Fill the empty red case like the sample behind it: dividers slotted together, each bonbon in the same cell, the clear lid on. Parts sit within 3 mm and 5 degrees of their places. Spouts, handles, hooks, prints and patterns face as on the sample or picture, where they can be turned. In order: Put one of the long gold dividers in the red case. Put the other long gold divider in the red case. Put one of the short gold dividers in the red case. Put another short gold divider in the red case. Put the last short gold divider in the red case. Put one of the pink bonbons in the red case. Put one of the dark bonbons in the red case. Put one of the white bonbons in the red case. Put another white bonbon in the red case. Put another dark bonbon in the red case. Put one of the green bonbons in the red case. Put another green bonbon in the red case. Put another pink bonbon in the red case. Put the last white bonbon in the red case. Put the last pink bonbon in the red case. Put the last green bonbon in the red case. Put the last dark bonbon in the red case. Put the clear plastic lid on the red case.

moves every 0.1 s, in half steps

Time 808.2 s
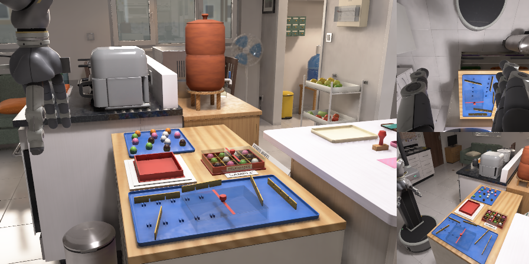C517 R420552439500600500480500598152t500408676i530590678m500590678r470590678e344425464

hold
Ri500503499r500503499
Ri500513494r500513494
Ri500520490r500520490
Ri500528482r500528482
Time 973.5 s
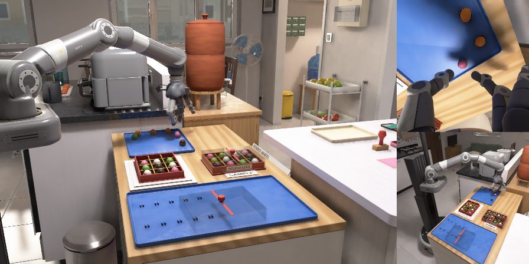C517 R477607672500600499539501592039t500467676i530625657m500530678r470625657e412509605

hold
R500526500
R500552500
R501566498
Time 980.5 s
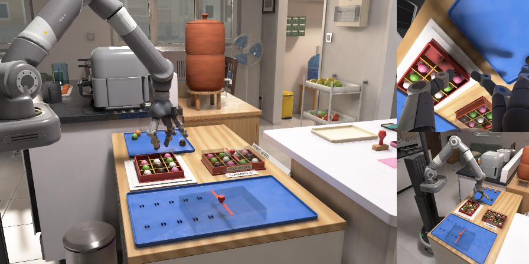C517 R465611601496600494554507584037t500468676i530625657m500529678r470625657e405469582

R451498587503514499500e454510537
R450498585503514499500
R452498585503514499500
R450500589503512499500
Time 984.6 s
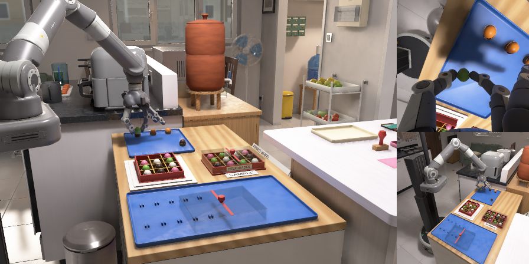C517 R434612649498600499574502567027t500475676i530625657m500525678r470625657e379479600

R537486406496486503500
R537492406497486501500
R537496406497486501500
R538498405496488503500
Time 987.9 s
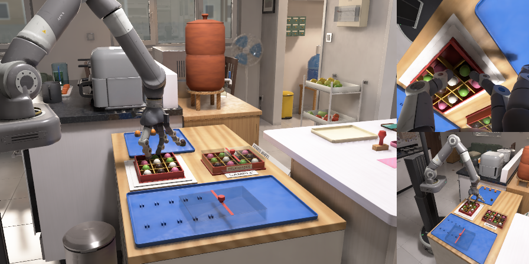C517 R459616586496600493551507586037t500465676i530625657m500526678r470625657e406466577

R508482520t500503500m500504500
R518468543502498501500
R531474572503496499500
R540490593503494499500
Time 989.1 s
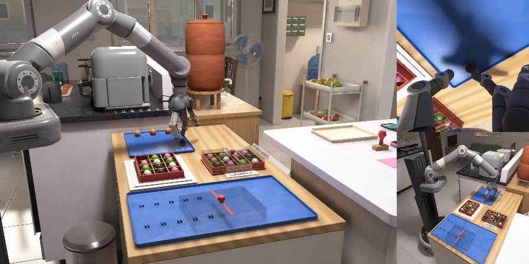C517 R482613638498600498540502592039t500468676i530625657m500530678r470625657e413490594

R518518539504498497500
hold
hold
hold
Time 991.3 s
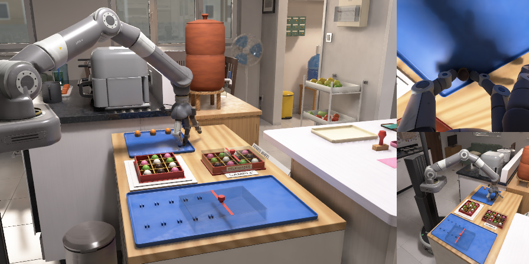C517 R485624643500600500539501592028t500474676i530625657m500525678r470625657e417499597

R486444479
R470438453498502499500
R455454425497506501500
R448468413496508503500
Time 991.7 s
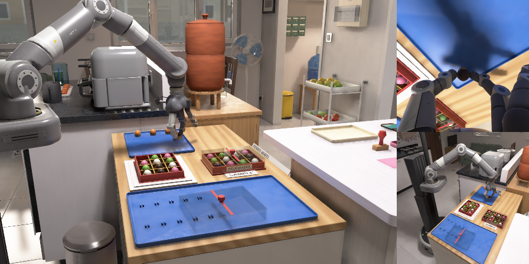C517 R478613633500600499541501591027t500475676i530625657m500525678r470625657e410485593

R444482408496506503500
R442492407496506503500
R443496406494506504500e471452469
R443498406494506504500e472458472
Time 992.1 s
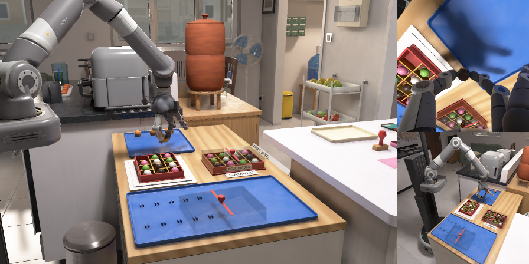C517 R466610613499600497545503589027t500475676i530625657m500525678r470625657e404471584

R442500407496506503500e476460468
R442502407496506503500
R444504408496506503500
R451506416495504502500
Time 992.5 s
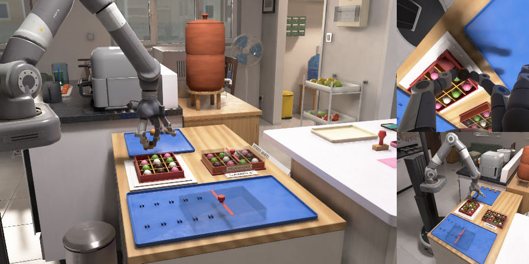C517 R453610592497600496549505587027t500475676i530625657m500525678r470625657e399462576

R457508431496504503500
R475506460
R493502487
R500500500
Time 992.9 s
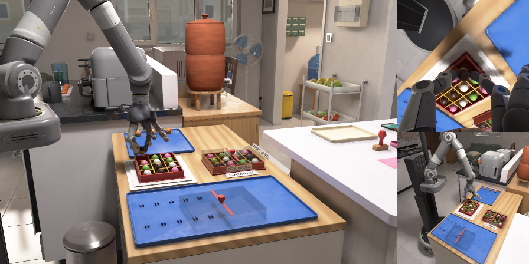C517 R447611582496600495551507586027t500475676i530625657m500525678r470625657e398459572

R501500503497500501500
R500500500
hold
R500502500
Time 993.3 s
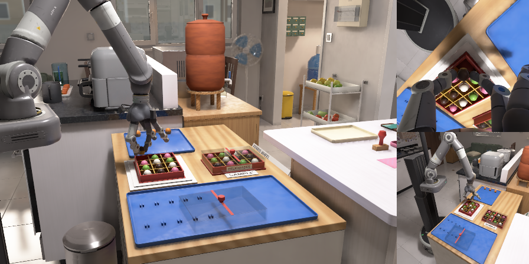C517 R447611583496600493551508586027t500475676i530625657m500525678r470625657e398460573

R501518498
R501532498
R500524500
hold
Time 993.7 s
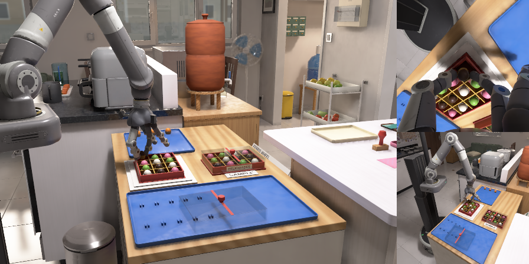C517 R448616582496600493551508586027t500475676i530625657m500525678r470625657e401462575

hold
R500500500
Rt500496500m500499500
Rt500497499m500499500
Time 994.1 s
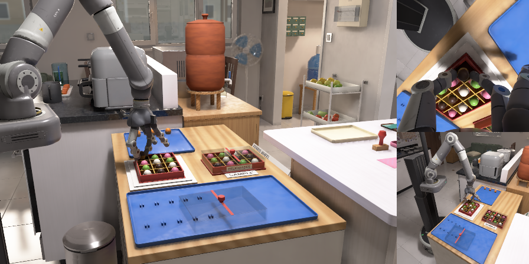C517 R448616583496600493551508586028t500474676i530625657m500525678r470625657e401462575

Rm500499500
Rt500497499
Rt500496499
Rt500495500
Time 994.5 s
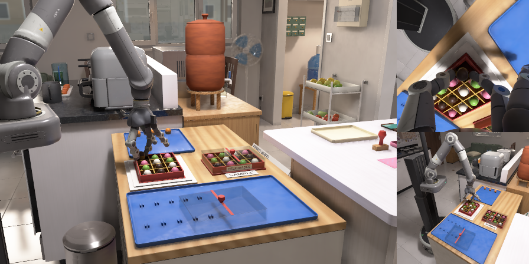C517 R447616583496600493551508586032t500470675i530625657m500525678r470625657e401462575

Rt500494500m500501500
Rt500496501
hold
Rt500499500
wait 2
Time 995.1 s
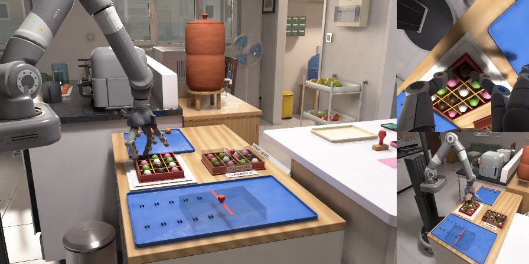C517 R447616583496600493551508586038t500465676i530625657m500526678r470625657e401462575

R513478484t500505500m500501500
R527456464501504498500
R542458440503512499500
R554474424502516501500t500501500m500498500
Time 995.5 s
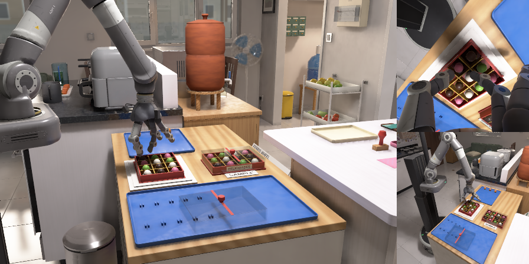C517 R454609573496600495555506583034t500469676i530625657m500527678r470625657e401458568

R564484418500518500500t500503499i500498501m500494498r500498501e531500471
R563488416501520498500t500501500i500500499m500498500r500500499e532506476
R561492416501520498500t500502500i500501499m500502500r500501499
R562494417501520498500
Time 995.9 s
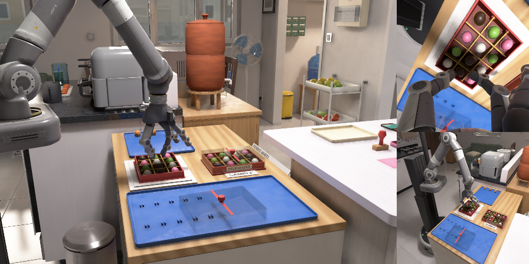C517 R468606555496600496567505574031t500471676i530625657m500525677r470625657e409459562

R563496416501520498500
R563498416501520498500
R562498415501520498500
R562500417501520498500
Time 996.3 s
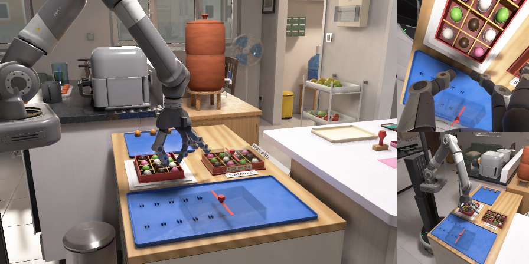C517 R480606539496600498577504564032t500471676i530625657m500527678r470625657e419462555

R563500416502518496500e547524474
R562500415500518496500e545526474
R561500416499520497500e545528469
R562500417501520498500e547532466
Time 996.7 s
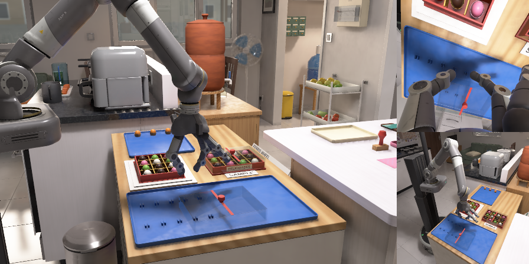C517 R496606518498600499586503551032t500471676i530625657m500527678r470625657e430468548

R562502417502520496500
R562502417500520496500
R561502416499518497500
R560504418501518498500
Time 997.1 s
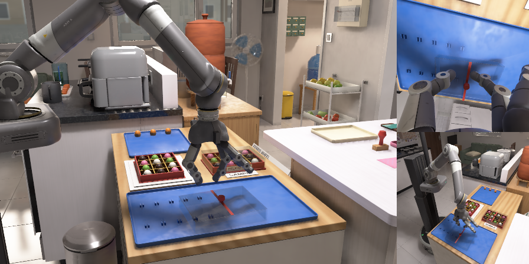C517 R510606500499600500593501538032t500471676i530625657m500527678r470625657e441477540

R556508425502514496500
R546508436499508497500
R525506464499504497500
R509502491
